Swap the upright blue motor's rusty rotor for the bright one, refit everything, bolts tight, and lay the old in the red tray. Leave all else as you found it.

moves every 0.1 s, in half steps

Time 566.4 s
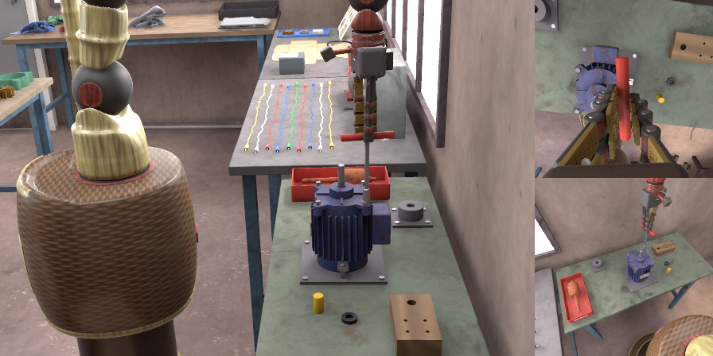C523 R543617577500600500510500401013e451500593

R498500500500612500500
R498500500500612500500
R496500501500614500500
R496500501500614498500
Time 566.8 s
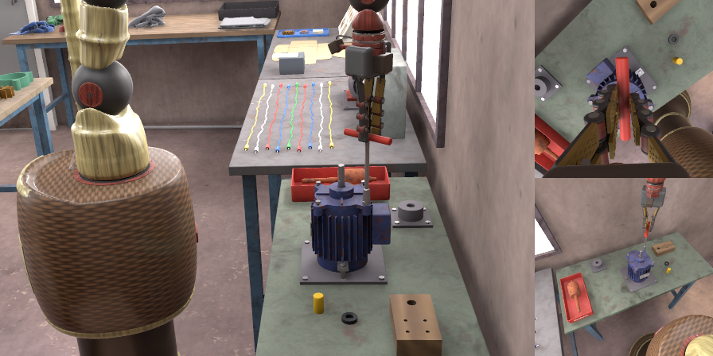C523 R543617577500600500427500432013e451500593

R496500503500614498500
R498500502500614500500
R498500500500614500500
R498500500500614500500
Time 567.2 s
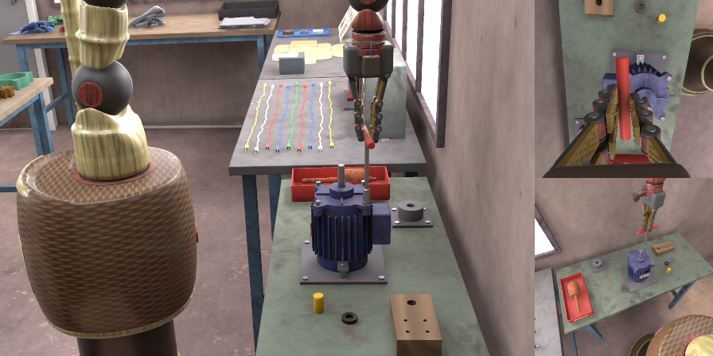C523 R543617577500600500400500507013e451500594

R498500500500614500500
R498500500500614498500
R498500500500614498500
R498500500500614498500
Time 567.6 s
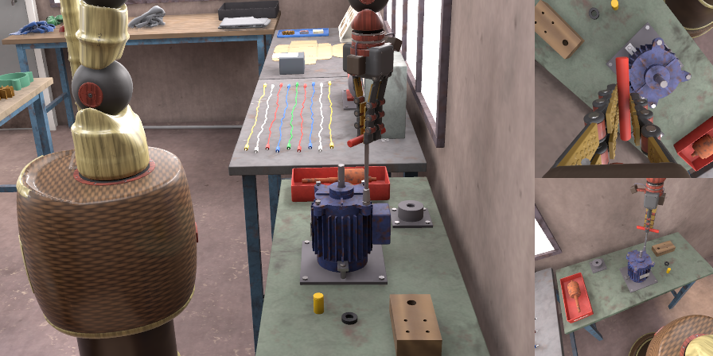C523 R543617577500600500437500578013e451500593

R498500500500614500500
R498498500500606500500
R498486500500568498500
R496476501500520498500
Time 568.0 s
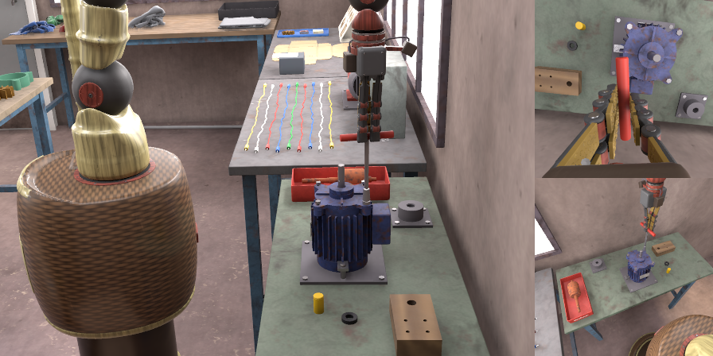C523 R543617577500600500491500600013e451500593

R498474502500460498500
R496486503500414500500
R496496501500392500500
R498498500500388500500
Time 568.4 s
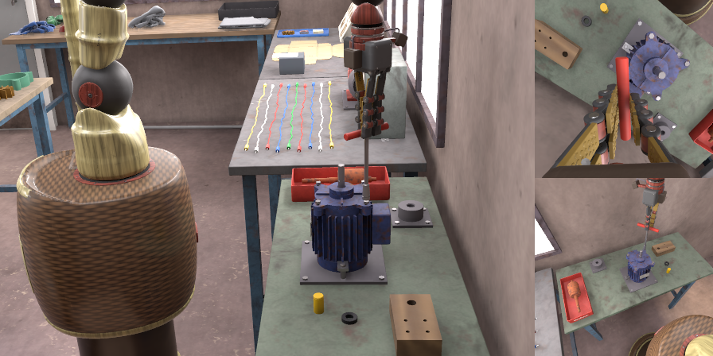C523 R543614577500600500444500583013e450499594

R498496500500388500500
R498494500500388500500
R498494500502388500500
R496496501502388500500
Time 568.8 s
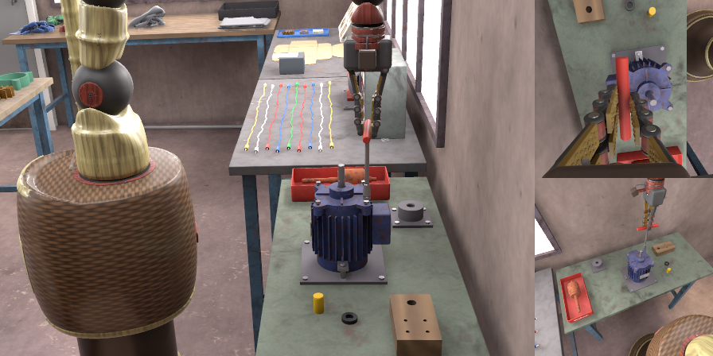C523 R543614577500600500400500506013e450499594

R496498501500388500500
R498496500500388500500
R498494502500388500500
R498496502500388500500
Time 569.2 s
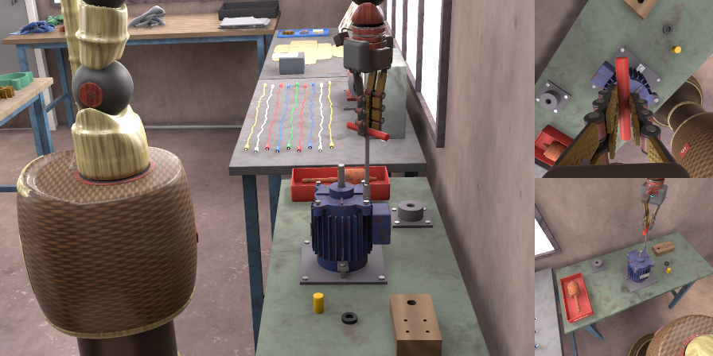C523 R543614577500600500428500431013e450499594

R496498501500388500500
R496496501500388500500
R498496500500388498500
R498496500500386498500
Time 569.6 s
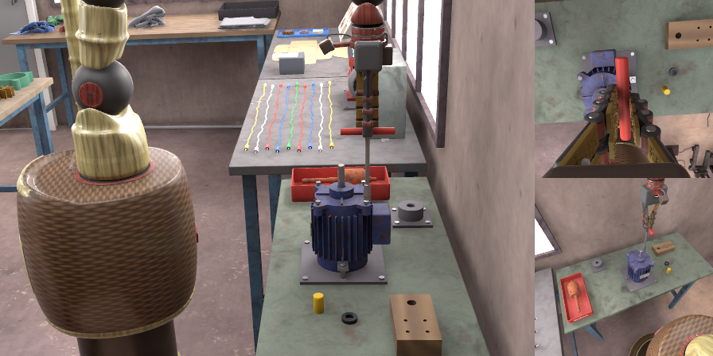C523 R543614577500600500491500400013e450499594

R496496501500386500500
R498494500500388500500
R498496502500388500500
R498496500500388500500
